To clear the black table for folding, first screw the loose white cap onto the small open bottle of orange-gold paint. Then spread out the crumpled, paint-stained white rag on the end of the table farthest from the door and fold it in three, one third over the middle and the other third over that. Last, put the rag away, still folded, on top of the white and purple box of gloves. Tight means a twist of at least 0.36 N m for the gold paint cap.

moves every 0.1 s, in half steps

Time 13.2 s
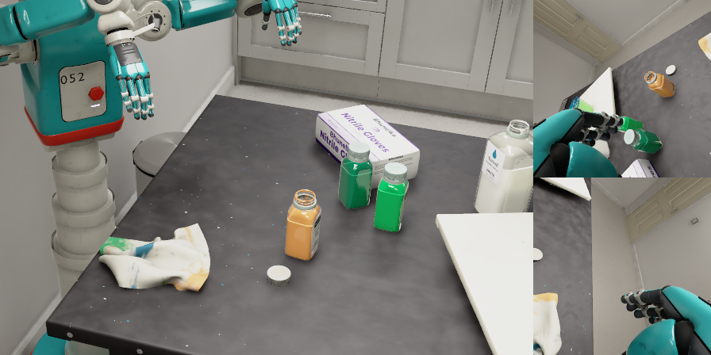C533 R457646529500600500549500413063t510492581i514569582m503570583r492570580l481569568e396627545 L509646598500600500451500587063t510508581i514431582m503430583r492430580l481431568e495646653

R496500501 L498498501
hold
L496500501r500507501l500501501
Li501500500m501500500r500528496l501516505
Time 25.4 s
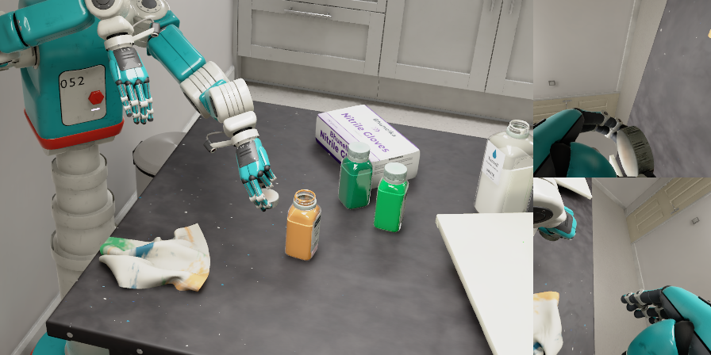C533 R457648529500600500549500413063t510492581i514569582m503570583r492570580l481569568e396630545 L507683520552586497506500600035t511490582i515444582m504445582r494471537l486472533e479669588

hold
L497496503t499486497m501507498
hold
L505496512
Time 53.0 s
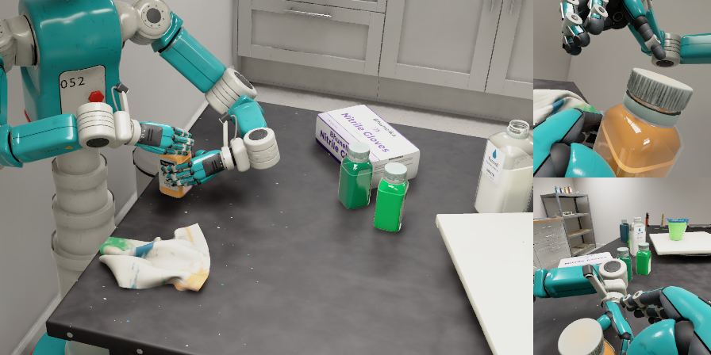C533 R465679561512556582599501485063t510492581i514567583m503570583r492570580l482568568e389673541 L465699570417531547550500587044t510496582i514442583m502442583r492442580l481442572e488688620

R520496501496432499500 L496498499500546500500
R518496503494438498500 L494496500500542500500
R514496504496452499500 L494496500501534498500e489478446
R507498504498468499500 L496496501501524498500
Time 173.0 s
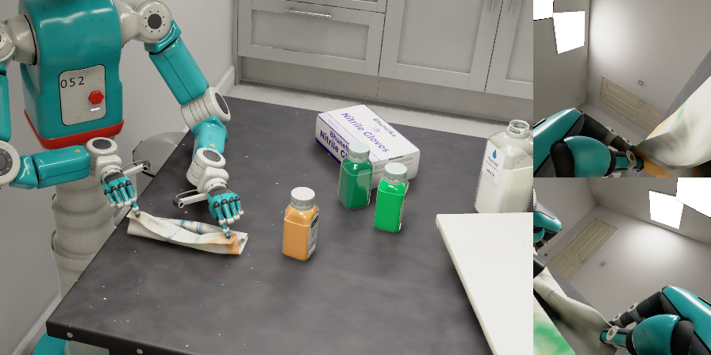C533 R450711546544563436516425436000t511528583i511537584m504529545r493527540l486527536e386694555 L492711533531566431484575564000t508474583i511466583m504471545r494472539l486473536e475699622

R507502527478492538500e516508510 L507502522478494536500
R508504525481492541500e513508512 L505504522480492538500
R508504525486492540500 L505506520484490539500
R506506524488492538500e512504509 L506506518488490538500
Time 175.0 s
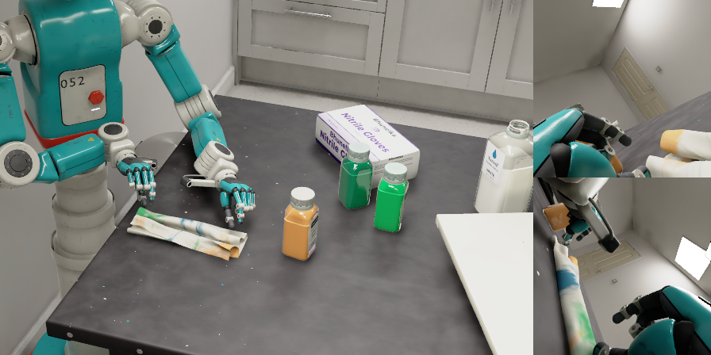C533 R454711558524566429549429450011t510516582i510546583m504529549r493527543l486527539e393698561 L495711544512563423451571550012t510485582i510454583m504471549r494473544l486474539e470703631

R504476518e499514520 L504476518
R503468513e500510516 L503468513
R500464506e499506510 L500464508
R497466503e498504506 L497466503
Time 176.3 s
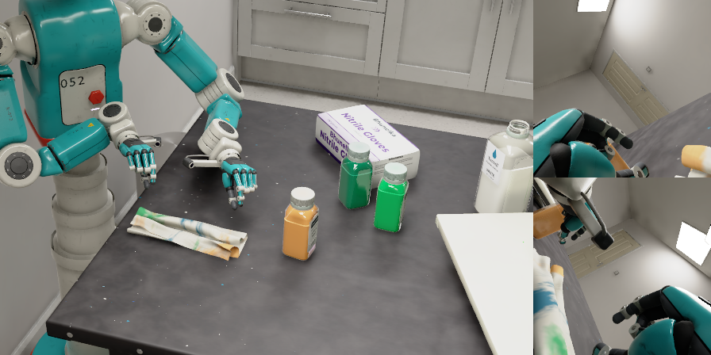C533 R455703560526572436540431439012t510515582i510546583m504529549r493527543l486527539e393701567 L495704545513570430460569561005t510480581i511460581m504471548r494473543l486474539e482695634

R497506489534518474500 L492504492533518476500t500502501i499497501m500500501
R496506491534518474500 L492504492533518476500i499494502
R496506491534518474500 L492504492536520474500
R496506491536520474500 L493506494536520474500
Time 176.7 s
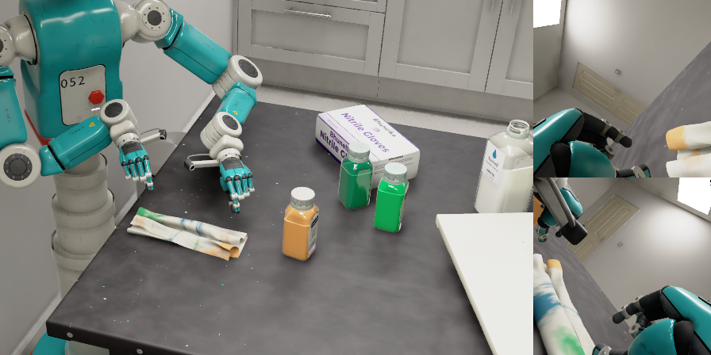C533 R455705558533580451518443420012t510515582i510546583m504529549r493527543l486527539e392703571 L494705543519583447482556581010t510483582i510455583m504471549r493473544l486474539e491685630

R497506489536520474500e501504511 L493506494535518476500
R496506491534518474500e500504508 L492504492533518476500
R496506491534518474500e499504510 L490504489534520474500
R496506491534518474500 L490506491536520474500
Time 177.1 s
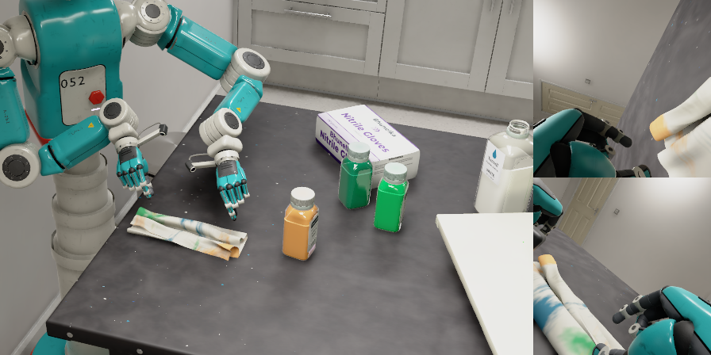C533 R455707556544584467497464407012t510515582i510546583m504529549r493527543l486527539e392704573 L493707542529589465503536593011t510484582i510455583m504471549r493473544l486474539e495678624

R496508491534518474500 L490506491535520476500
R496508491534518474500 L490506491533520476500
R496508491534518474500 L490508491533518476500
R496512491533518476500 L492510492533518476500
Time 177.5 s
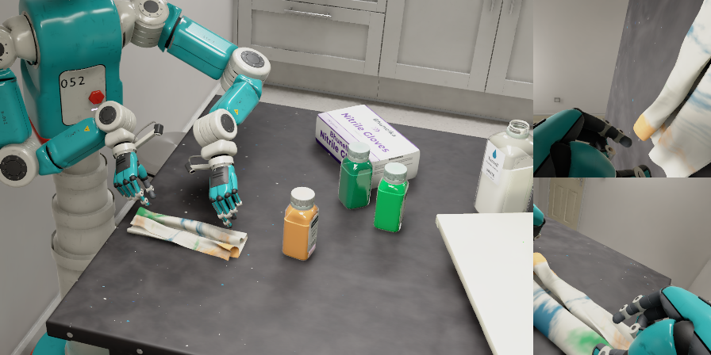C533 R455709554556581481480491403012t510515582i510546583m504529549r493527543l486527539e391705577 L492709540541589483520510598011t510484582i510455583m504471549r493473544l486474539e495674616

R496516491529516477500 L492512492531516477500
R497520495521512483500 L493518496521512483500
R497524497513508491500 L494522498513508491500
R498528499 L496526501
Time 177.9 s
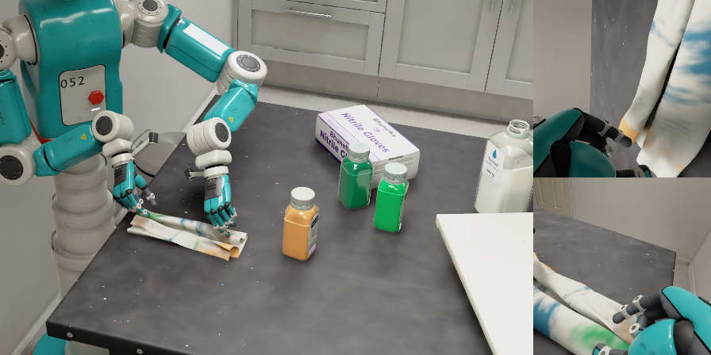C533 R455714553563577487472507404012t510515582i510546583m504529549r493527543l486527539e390706580 L492713539550586491528493596011t510484582i510455583m504471549r493473544l486474539e494674611

R498526501501500498500e491500496 L496526501
R498516501 L498518501
hold
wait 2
R496498499t500504499i500496499l501499500 L496498501t500498500i500502500
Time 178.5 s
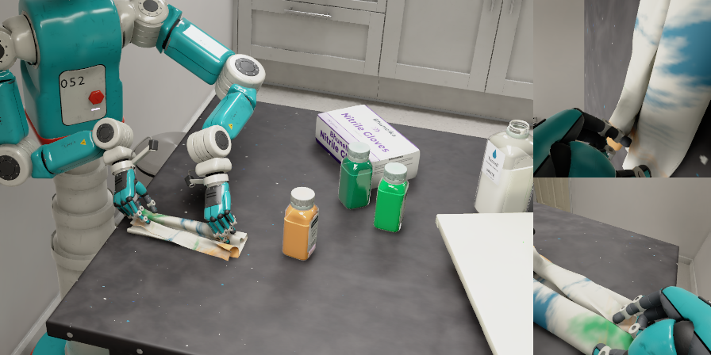C533 R455717553563576487472507404012t510515582i510546583m504529549r493527543l486527539e388707580 L492716539549587491528494596011t510484582i510455583m504471549r493473544l486474539e493675610

R495498497t501507499i501492498m500500499r500500499l501499499 L496498499t500497499r501500500
R495498495m500500498r500500498l500500499 Lt501492498i501508498m500500499r501500499
Rl500500498 L498498499t500499500i500502500r501500500
R497500497t500503500i500498500m500500498r500500498 L496498499t501495499i501506498r500500499
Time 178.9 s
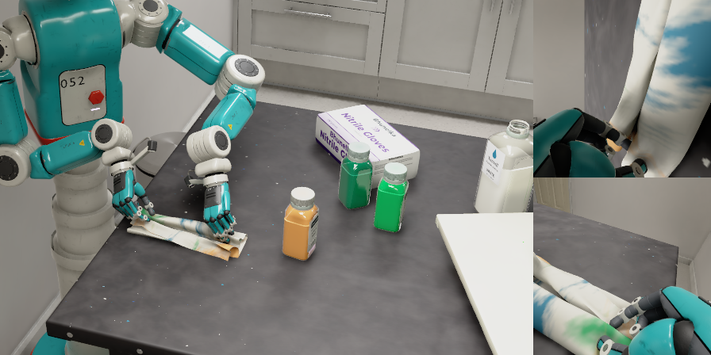C533 R455716552563576487472507404002t511521581i511539581m504529547r493527542l486526538e388707580 L491716539549587491528494596003t510479581i510460582m504471549r494473543l486474539e493675610

Ri500498500m500500498r500500498l500500498 Lt500496499m500500498r500500498l500500499
Li501505499l500500498
Rt500503499i500497499m500500498r500501499l500501499 Lm500500498
Lt500498500m500500498r500500498
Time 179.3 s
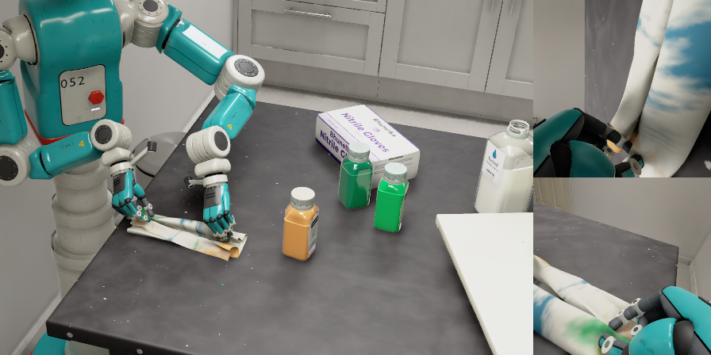C533 R455717552563576487472507404000t511524581i511536581m504529545r493527540l486526536e387707579 L491716539549587491528494596000t510475581i511464581m504471546r494473541l486474537e493675610

Ri500498500 Lt500498500l500500499
R498494499 L498494501i500502500m500500498
R498490499 L498490501t500497499i500502499
R498482501t500502500i500499500 L498482501i500503499
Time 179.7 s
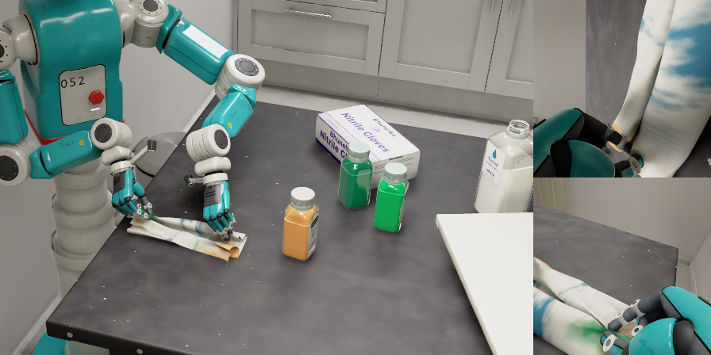C533 R455715551563576487472507404000t511525581i511535581m504529544r493528540l486527536e388706579 L491715539549586491528493596000t510475581i511465582m505471544r494473540l486474536e493675610

R498476501i500498500 L498476501
R498474501 L498472501e506482493
R498474501 L498472501
R498480501t500503499i501497499 L498478501
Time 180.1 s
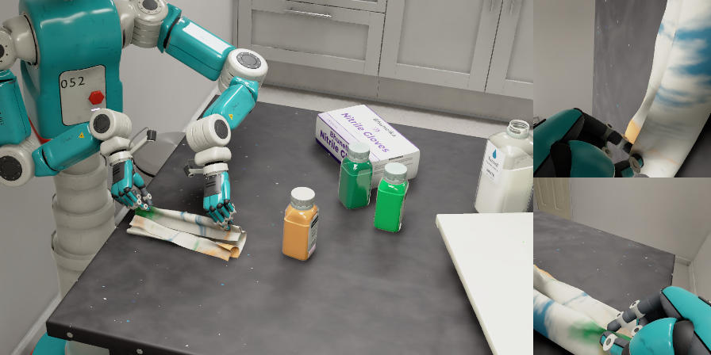C533 R455710552563576487472507404000t511525581i511535582m504529544r493528540l486527536e390706579 L491710539549587491528494596000t510475581i511465582m505471544r494473540l486474536e494672610

R498488501 L498488501501500498500
Rt500504499
Ri500497499
hold
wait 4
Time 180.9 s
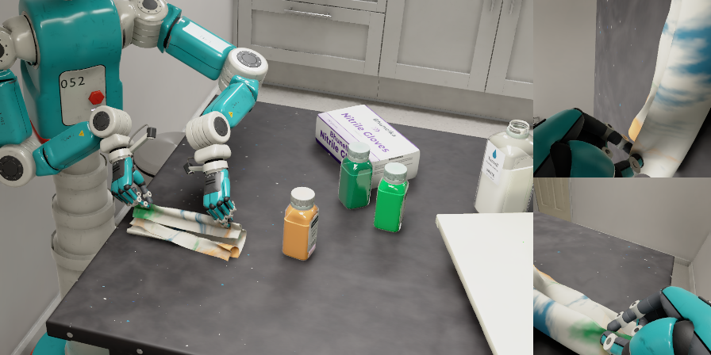C533 R455709552563576487472507404000t510525581i511535582m504529544r493528540l486527536e390706579 L491709539550586492528493596000t510475581i511465582m505471544r494473540l486474536e494672610

R496474499 L496474499
R495448497 L496448499
R495436497 L496436499
R497434497e536482474 L496436499
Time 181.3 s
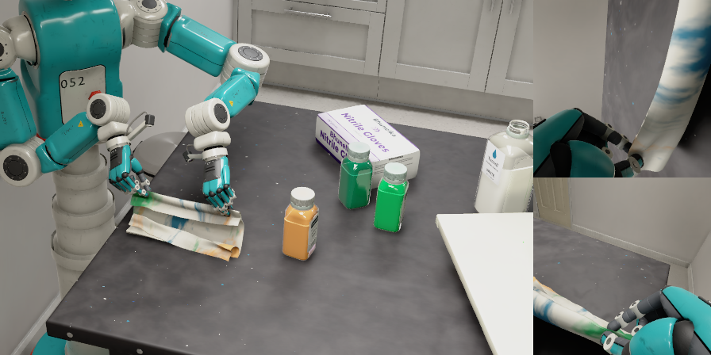C533 R454701551563576487472507404000t510525581i511535582m504529544r493528540l486527536e394705577 L491701538550586491528493596000t510475581i511465582m505471544r494473540l486474536e495668609

R497434497e535474460 L496434499
R495434497e539472463 L494434498
R497436497e550482507 L495436497
R497442497e556488546 L496442499
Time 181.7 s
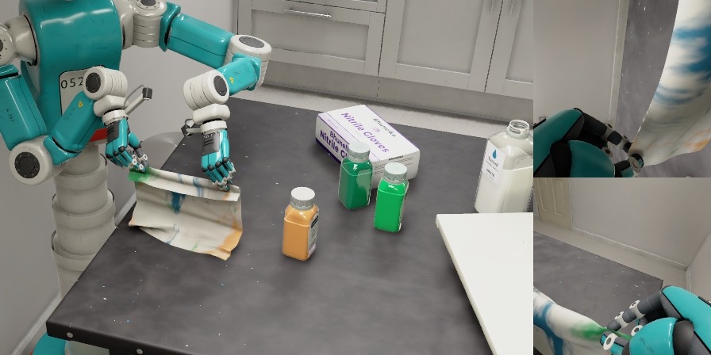C533 R454687550563576487472507404000t510525581i511535582m504529544r493528540l486527536e403700573 L491688538550586492528493596000t510475581i511465582m505471544r494473540l486474536e496662607

R496466499e539492541 L498464501
R496488501 L498486501
hold
hold
